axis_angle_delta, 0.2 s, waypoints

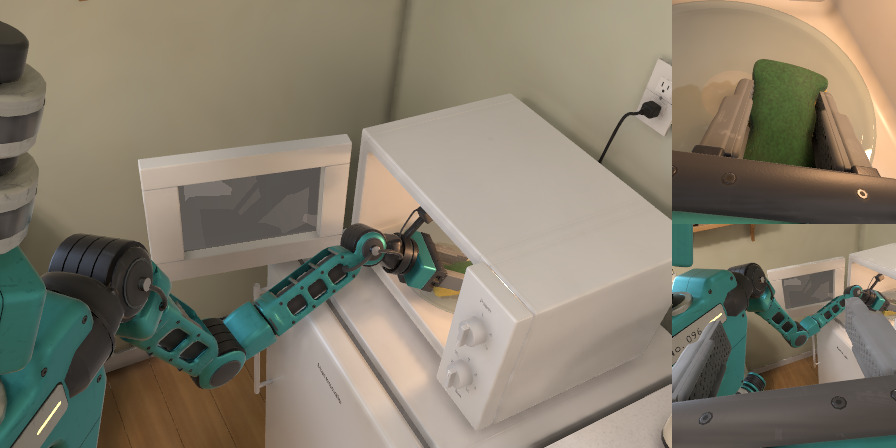R 338 -78 1309, -46 89 -7, 89 46 5, 94. L 443 676 929, 80 43 -42, 48 -88 0, 49. Camera 425 -245 1794, -17 73 -66, 95 29 7

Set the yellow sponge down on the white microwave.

right position: 0.0 0.1 0.0; rotation: -0.89 0.42 0.17 0.1
left position: -0.1 1.5 -0.5; rotation: -0.64 0.77 0.06 0.5; gripper: 4.7
